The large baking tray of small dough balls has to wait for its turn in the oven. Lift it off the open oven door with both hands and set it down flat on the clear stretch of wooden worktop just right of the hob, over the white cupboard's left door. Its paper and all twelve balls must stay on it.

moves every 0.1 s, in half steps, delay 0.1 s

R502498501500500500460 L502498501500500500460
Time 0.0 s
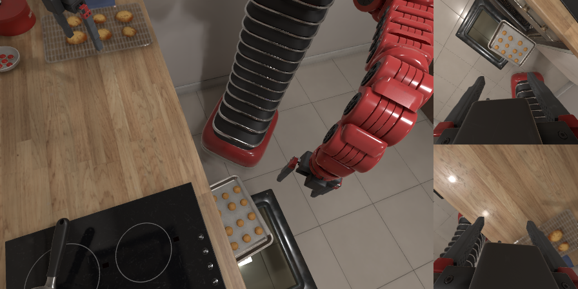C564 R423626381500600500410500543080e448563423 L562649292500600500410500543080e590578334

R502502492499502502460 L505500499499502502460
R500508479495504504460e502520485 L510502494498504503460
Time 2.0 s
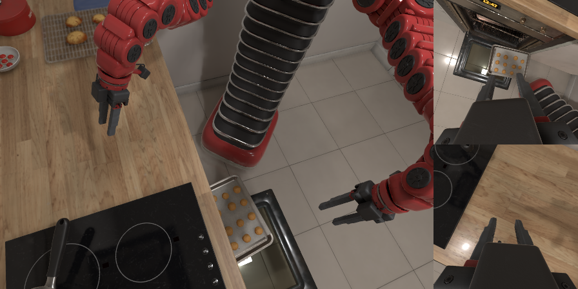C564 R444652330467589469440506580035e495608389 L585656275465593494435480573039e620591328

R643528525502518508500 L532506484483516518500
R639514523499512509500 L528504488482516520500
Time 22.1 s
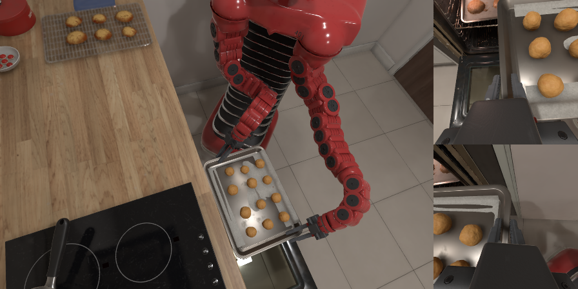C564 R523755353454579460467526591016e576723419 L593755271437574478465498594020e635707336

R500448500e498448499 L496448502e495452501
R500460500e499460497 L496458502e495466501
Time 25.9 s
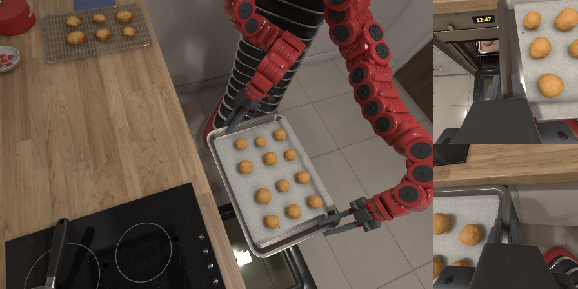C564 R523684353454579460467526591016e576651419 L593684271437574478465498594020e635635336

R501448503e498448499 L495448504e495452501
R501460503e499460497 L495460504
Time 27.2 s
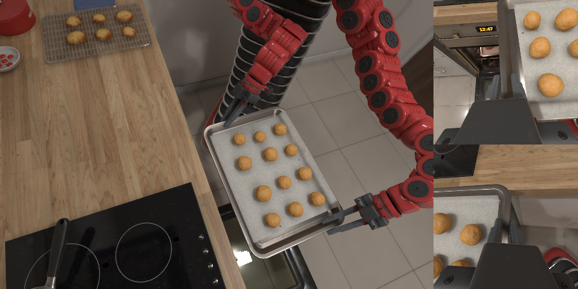C564 R517676352455579459465527590015e572643417 L589676271438575477463498593020e630630337

R386488494501492503500 L401490515496494500500
R373490496501492503500 L388490518496494500500
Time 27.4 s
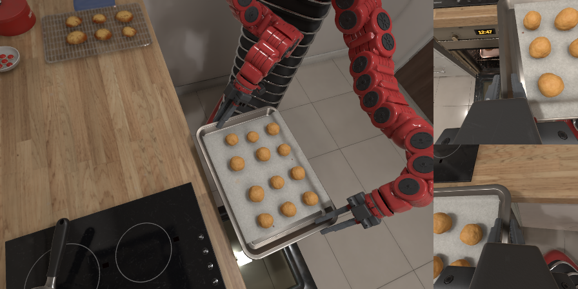C564 R510676351456579458464526589015e567643413 L582676271438575476462498592020e624632338

R365488503e416490449 L379490522497494501500
R359488509501494503500e407488449 L373490528497494501500
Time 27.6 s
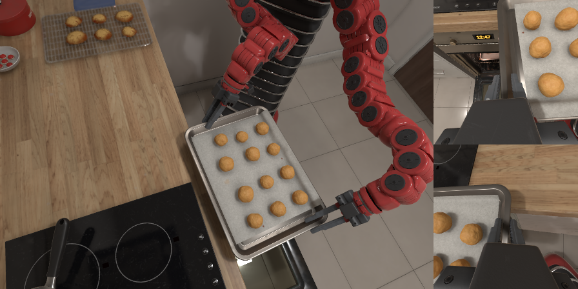C564 R502676350456579458462526589016e564642411 L576676272439575474460499592020e619634339

R359488516499494502500 L372490535
R360488523 L370490541498496499500
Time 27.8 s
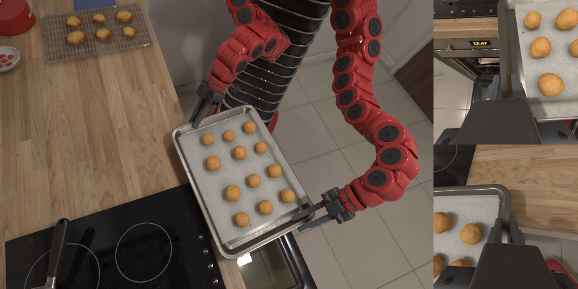C564 R491676350457580457460526588016e557641407 L567676273439574473458499591020e611636340

R362488531499496502500 L368488544
R362488538 L367492550497498498500
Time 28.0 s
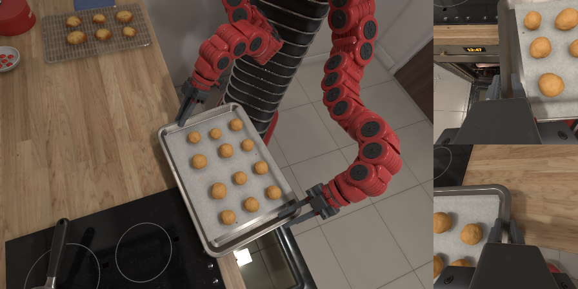C564 R480676351458579456459527587015e549641404 L557675276439574472457499590019e601638343

R366490545 L366490552
R366490552e386496485 L364490556
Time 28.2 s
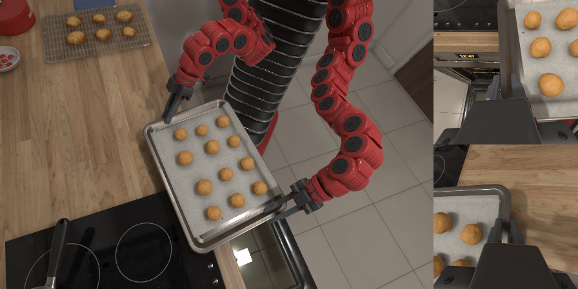C564 R467675355459579455458527587015e535641401 L544675280440575472456499590019e587639348

R370490557e388496493 L366492561e391496553
R374490563e388498502 L366490564497502501500
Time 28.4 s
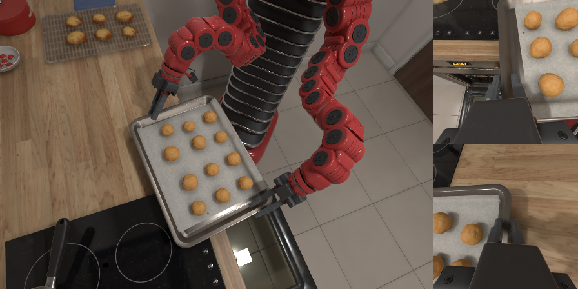C564 R459676357459580455458527587015e530641400 L537676283440575471455499590019e583640350

R378490571501504503500e389498508 L369490568497504501500
R383490576 L368490569497506501500e411502546
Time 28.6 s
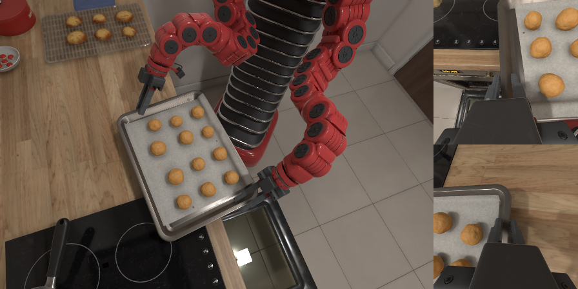C564 R449675362459579455458527587015e521641400 L526675287440575471455499590019e575639354

R387490580501506503500 L369492572
R389490584501506503500 L370492573496508500500
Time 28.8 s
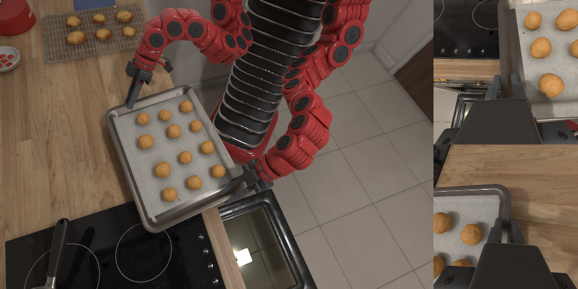C564 R439675367459580456459527587015e513641401 L516675292440575472456499590019e568639358

R394490589501508503500 L371492576496508500500
R399492592501508503500 L374494578498508499500e430498541
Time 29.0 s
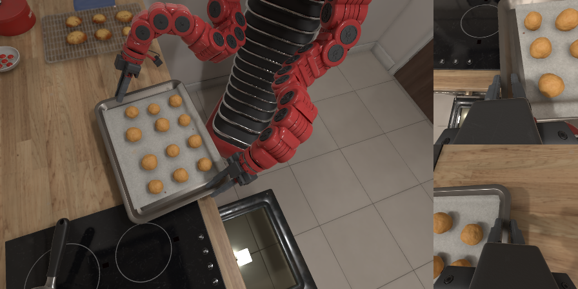C564 R430675373458580456460527588015e504640403 L506675297439574472458499591019e562639361

R407496589501508503500 L383498576498508499500e436502535
R417502584501508503500 L393502570497510501500
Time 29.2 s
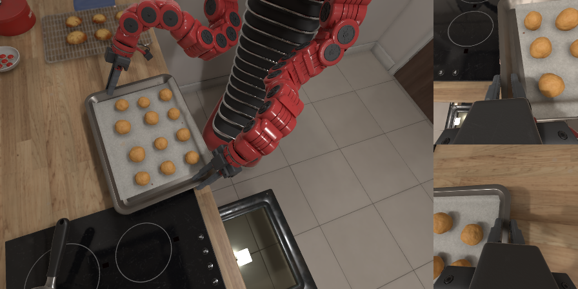C564 R421675380457580457462527588015e496641406 L496675302439575474459499591019e556639365

R429508575500508504500 L407506562
R443514567 L421512554497508501500
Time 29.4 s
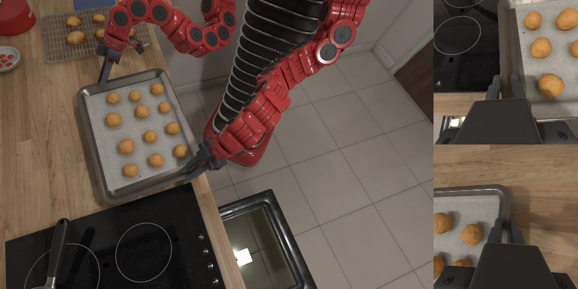C564 R414676387456580458463527589015e489641410 L487676308439575475461499592019e552639367

R456518556501506503500 L436518546497508501500
R466520547 L448520539
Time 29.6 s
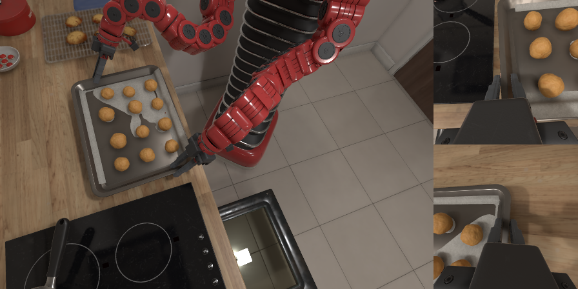C564 R409678393455579459465527590015e484642413 L480678312438575476463499593019e549640369

R475520536501504503500 L461520531
R481520528501504503500 L470520524497504501500
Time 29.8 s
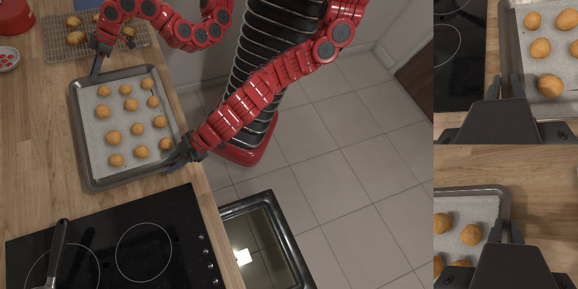C564 R405681397455579459467527590015e481644417 L475680315438575478465499594019e547640370

R489516519 L480518519
R495514513 L488516514
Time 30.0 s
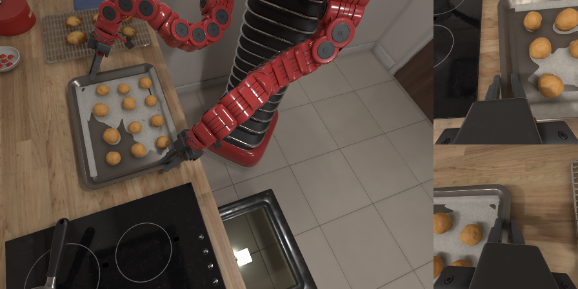C564 R403683400454579460467527591015e480645419 L472683317437575478466499594019e546641370

R498510508 L494512510497502501500
R501510505 L496510507
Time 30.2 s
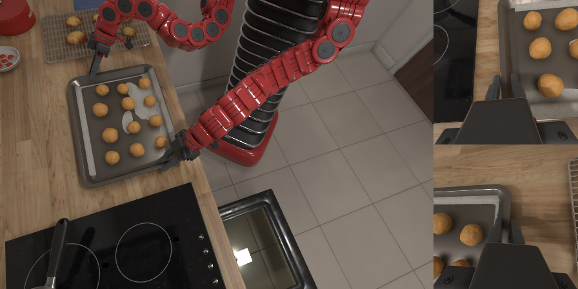C564 R402684400454579460468527591015e480646419 L471684317437575478466499594019e546641370

R503506502 L499506506
R504502500 L500502504
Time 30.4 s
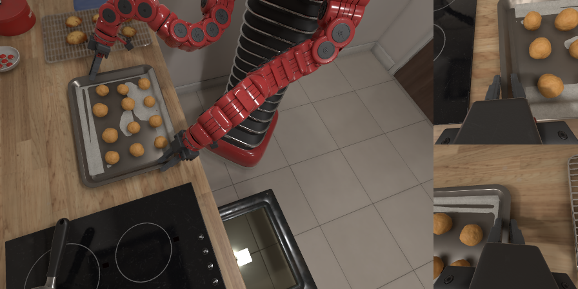C564 R402686401453579460468527591015e480647420 L470686318437575479466498594019e546642370

hold
hold
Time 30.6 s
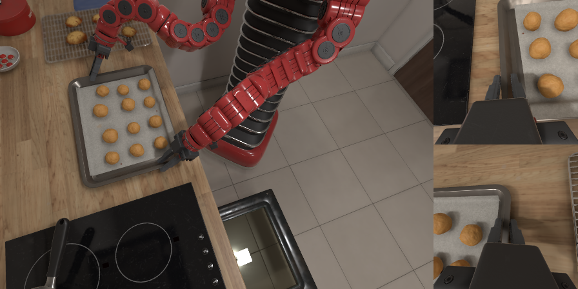C564 R402686401454579460468527591015e480647420 L470686318437575479466499594019e546642370

hold
R503494499501500503521 L501498503497500501522
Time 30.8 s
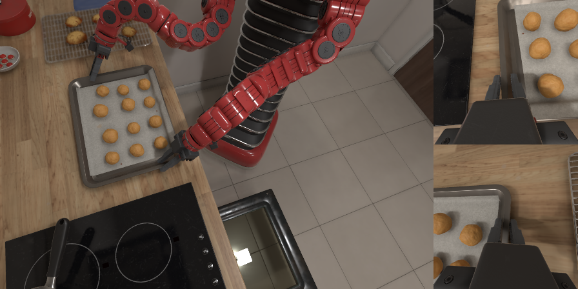C564 R402686401454579460468527591015e480647420 L470686318437575478466499594019e546642370

hold
hold
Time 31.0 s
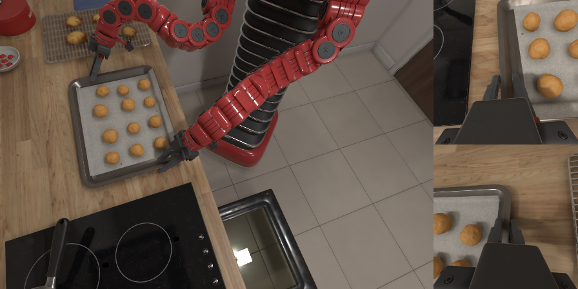C564 R402686401453579460468527591015e480647420 L470686318437574478467499594031e546643370

hold
R504498500
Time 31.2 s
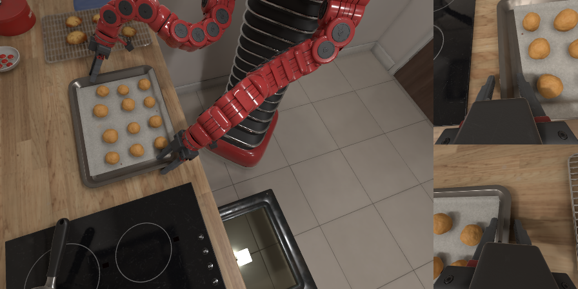C564 R402686401453579460468526591036e480647420 L470686318437574478466500594041e546643371

hold
hold
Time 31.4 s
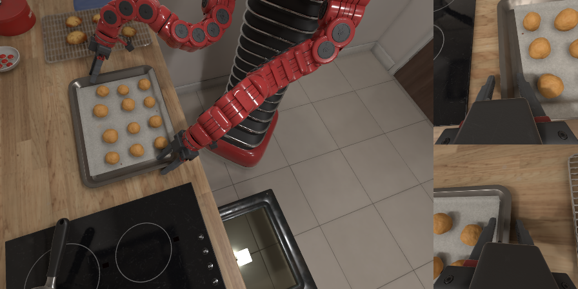C564 R402686401453579461468526591036e480647420 L470686318437574478466500594041e546643371

hold
R502492501 L503492502
R501482503 L503482502
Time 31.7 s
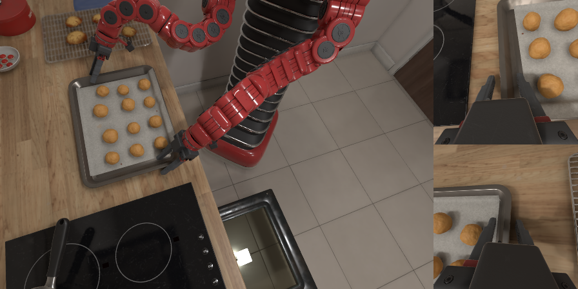C564 R402686401453579461468526591036e480648420 L470686318437574478466500594041e546643371

R500468507 L504466500
R501452514e485470494 L505450499
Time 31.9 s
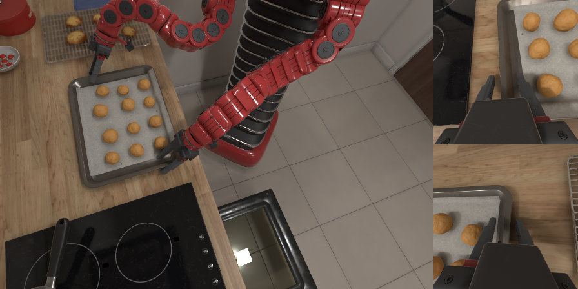C564 R402684401453579461468526591036e480647420 L470685318437574478466500594041e546642371

R504432521499500502500 L512428495498500503500
R508410530498502508500e494448487 L520410493498500508500
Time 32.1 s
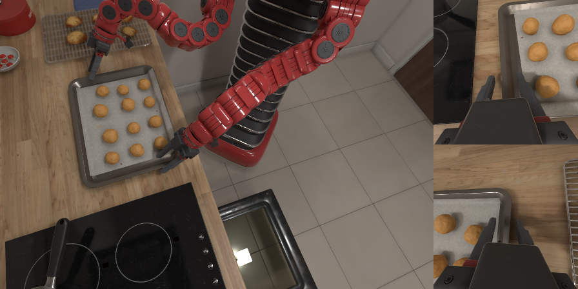C564 R402682402453579461468526591036e479646419 L471681318437574477466500594041e546641371

R514398531496504511500e506442482 L531402490496500511500
R521402531495504513500e516436477 L538404487495500513500
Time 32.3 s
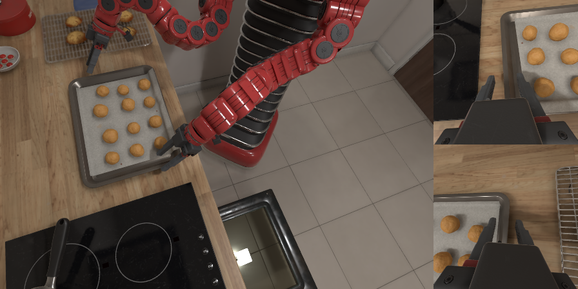C564 R402675404451578460468526591036e479642419 L472675317435573477466500594041e545639371

R523420527496504511500e517444478 L539422488496500511500
R522440522498502508500e515464486 L534438485497500510500e512492491
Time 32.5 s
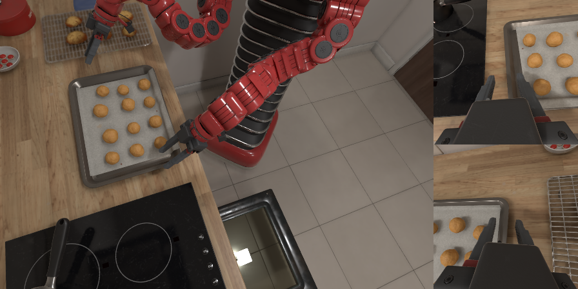C564 R404667407447575460468526591036e480637417 L475667316433570476466500594041e546637373

R517460514499502506500e509476489 L526460492
R509476508 L516476493498500503500
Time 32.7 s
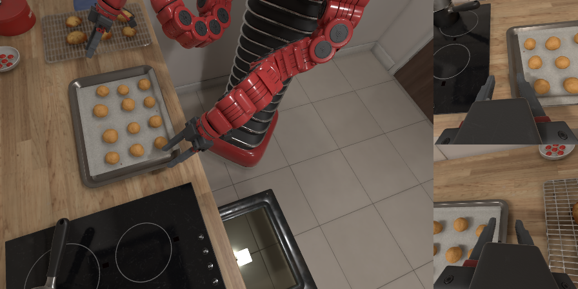C564 R406662409445573459468526591036e482633415 L478662315431568475466500594041e547636372

hold
hold
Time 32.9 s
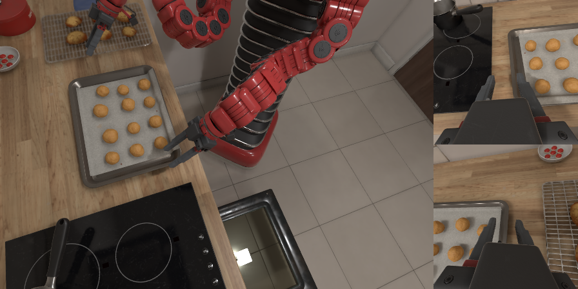C564 R406661409445573459468526591036e482632415 L479661315430567475466500594041e547636372

hold
hold
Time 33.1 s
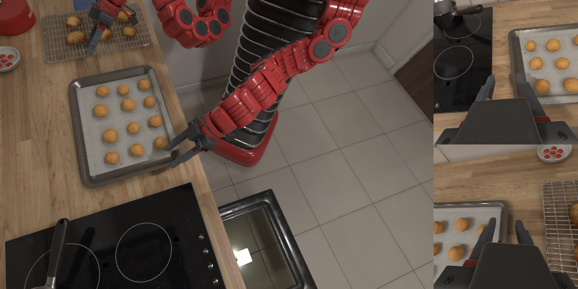C564 R406661409445573459468526591036e482632415 L479661315430567475466500594041e547636372

R503496502
hold
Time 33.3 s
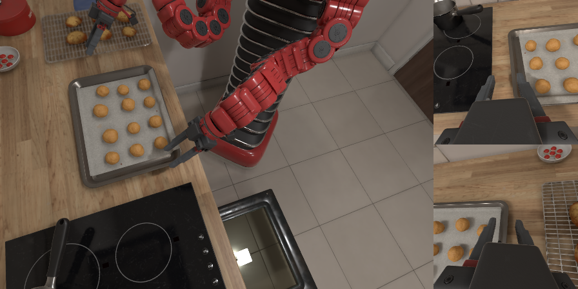C564 R406661409445573460468526591036e482632415 L479661315430567475466500594041e547636372

L504496500
hold
